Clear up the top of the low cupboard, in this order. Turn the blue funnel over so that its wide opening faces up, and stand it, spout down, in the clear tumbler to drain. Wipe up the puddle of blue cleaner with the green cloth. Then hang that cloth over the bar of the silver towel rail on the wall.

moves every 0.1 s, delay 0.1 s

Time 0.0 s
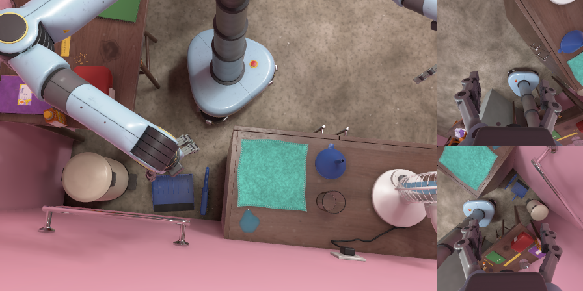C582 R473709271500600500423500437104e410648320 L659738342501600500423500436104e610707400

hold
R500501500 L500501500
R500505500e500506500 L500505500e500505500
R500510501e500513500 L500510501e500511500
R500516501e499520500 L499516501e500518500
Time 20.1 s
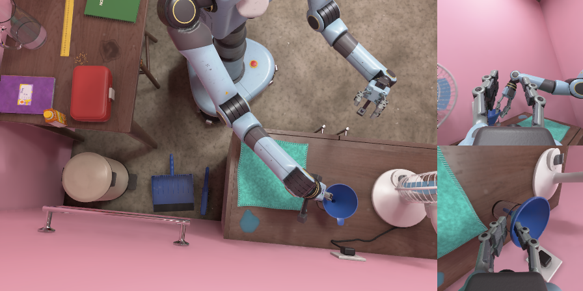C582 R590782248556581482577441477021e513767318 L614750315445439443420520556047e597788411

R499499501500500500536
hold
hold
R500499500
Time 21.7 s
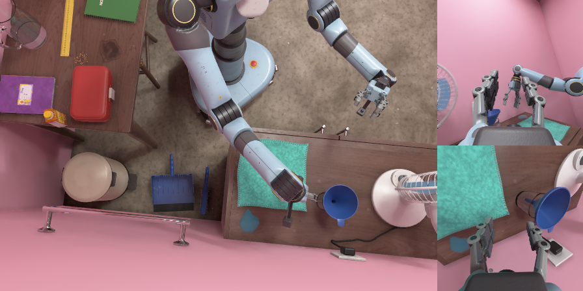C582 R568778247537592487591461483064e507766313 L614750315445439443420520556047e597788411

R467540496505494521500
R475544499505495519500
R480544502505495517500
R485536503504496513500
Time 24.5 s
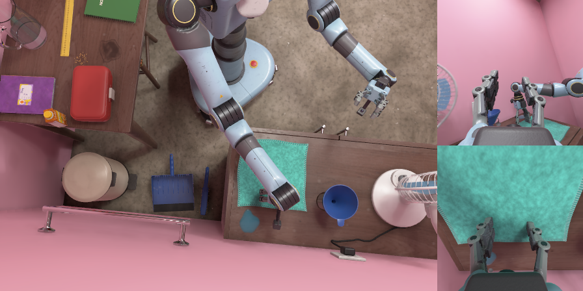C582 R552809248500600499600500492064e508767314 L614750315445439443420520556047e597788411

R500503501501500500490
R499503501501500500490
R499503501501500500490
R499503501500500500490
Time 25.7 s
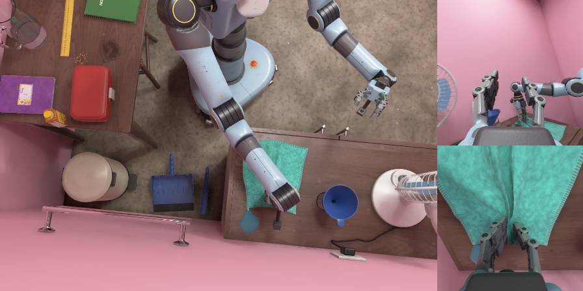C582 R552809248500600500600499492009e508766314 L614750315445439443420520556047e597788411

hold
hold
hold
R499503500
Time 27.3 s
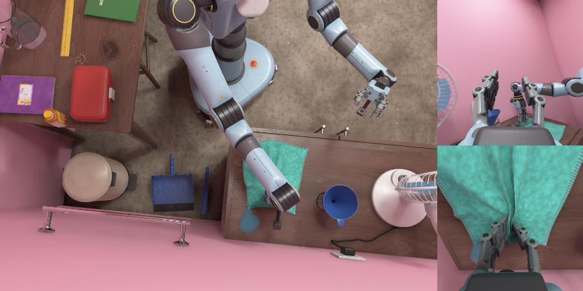C582 R552809248501600500600499492007e508766314 L614750315445439443420520556047e597788411

hold
hold
hold
hold
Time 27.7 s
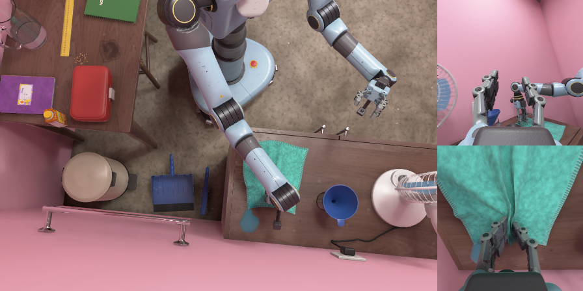C582 R552809248501600500600499492007e508766314 L614750315445439443420520556047e597788411

hold
hold
hold
hold
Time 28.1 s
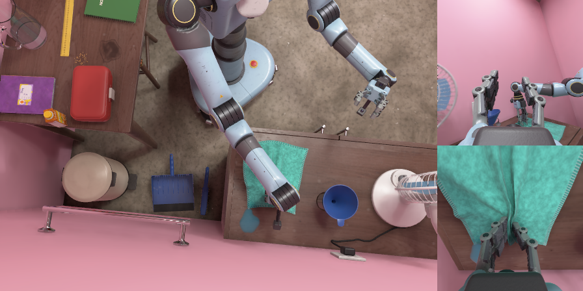C582 R552809248501600500600499492007e508766314 L614750315445439443420520556047e597788411

hold
hold
hold
hold
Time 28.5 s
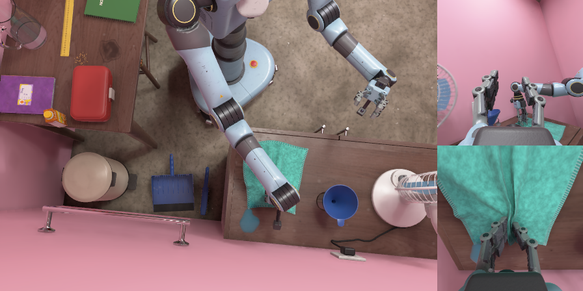C582 R552809248501600500600499492007e508766314 L614750315445439443420520556047e597788411

hold
hold
hold
hold
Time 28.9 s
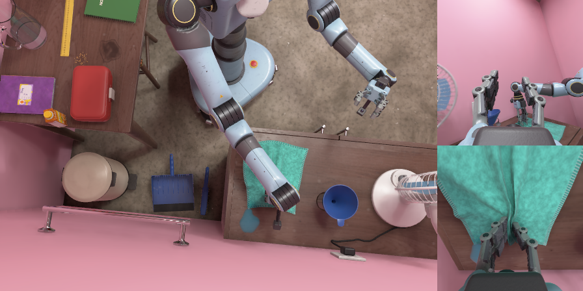C582 R552809248501600500600499492007e508766314 L614750315445439443420520556047e597788411

hold
hold
hold
hold
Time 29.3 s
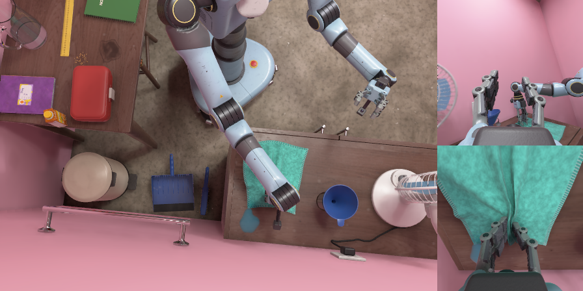C582 R552809248501600500600499492007e508766314 L614750315445439443420520556047e597788411

hold
hold
R498498499
R496495497
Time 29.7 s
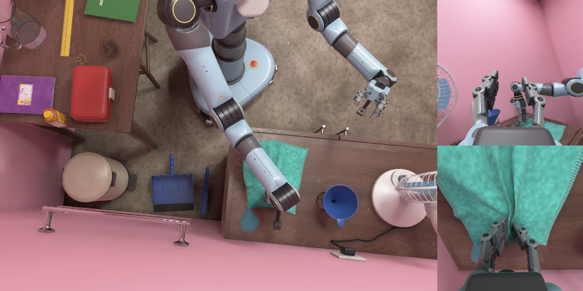C582 R552809248501600500600499492007e508766314 L614750315445439443420520556047e597788411

R492490492497500501500
R488487487494500501500
R483487481489501502500
R479491476485501502500
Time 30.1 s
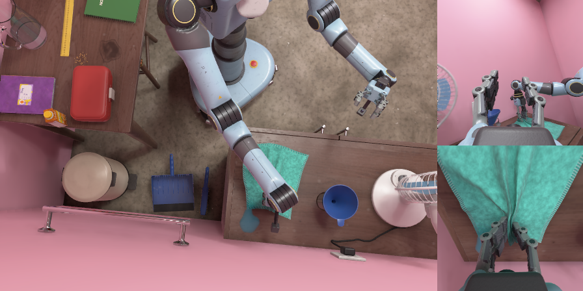C582 R548805244499600495600500492006e507766313 L614750315445439443420520556047e597788411

R477494474483501503500
R477495474482500503500
R477494474481501503500
R477495474481501503500
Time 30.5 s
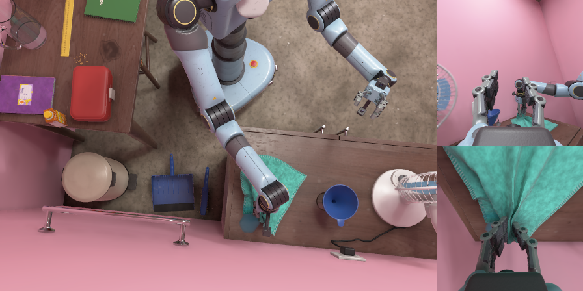C582 R539802233495596471600502491006e501771314 L614750315445439443420520556047e597788411

R479497476483501503500
R481501479486500502500
R486507485491500501500
R490512491495500500500
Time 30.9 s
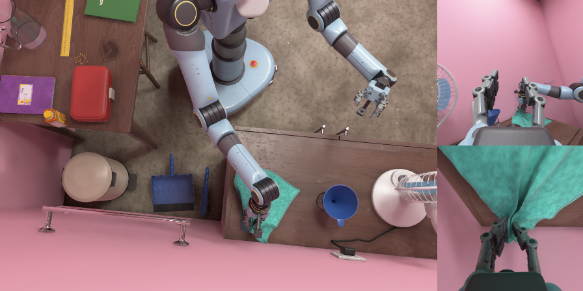C582 R531802224492587452599503489006e495776316 L614750315445439443420520556047e597788411

R495513495
R497509498
R499505499
R499504500
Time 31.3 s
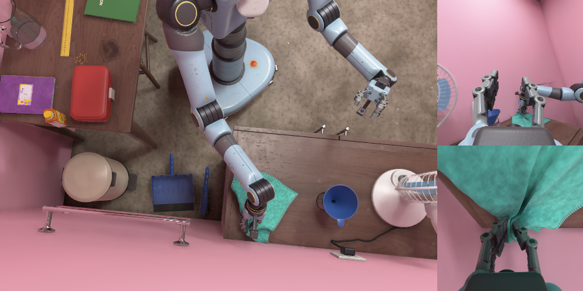C582 R529805222492586449599503489006e492778317 L614750316445439443420520556047e597788411

hold
hold
hold
R508504501
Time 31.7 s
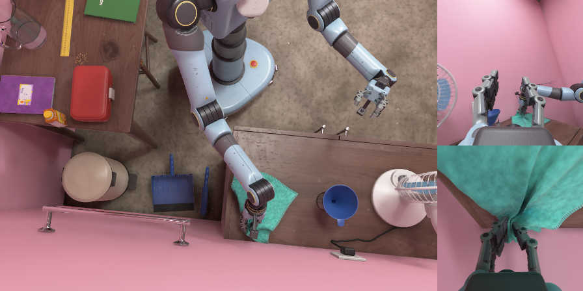C582 R529805222492586449599503489006e492778317 L614750316445439443420520556047e597788411

R523503502
R532503506
R530503512
R516502517500500500500 L500500500
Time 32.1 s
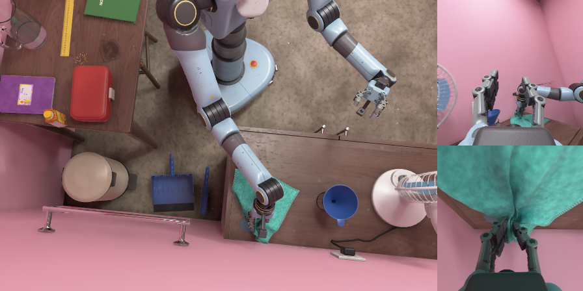C582 R537806223491586449599503489007e498776317 L614750315445439443420520556047e596788411

R501501520
R485502519 L499499500
R471502516
R462502511
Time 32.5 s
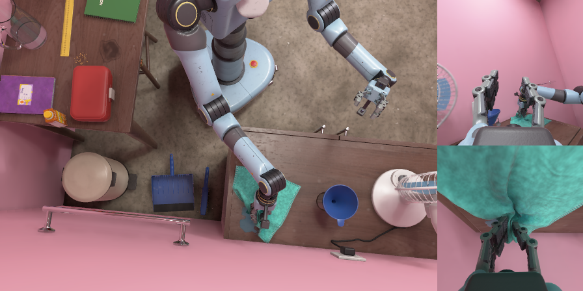C582 R536806230492585449599503489006e498781322 L614750315445439443420520556047e596788411

R458502504
R462502496
R470502489
R484502484
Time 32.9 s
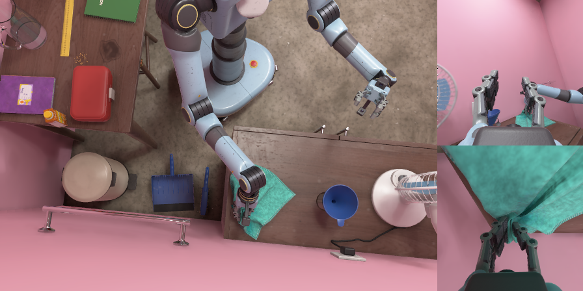C582 R522806231492585449599503489006e484785322 L614750315445439443420520556047e597788411

R499503482
R515503482
R529503485
R539502490
